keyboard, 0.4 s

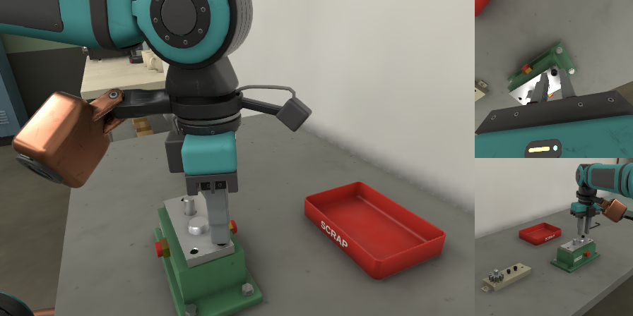R -35 223 306, -1 100 0, 4 0 -100, 23. Camera 323, -3 42 91, 100 7 0

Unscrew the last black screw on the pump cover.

> f3
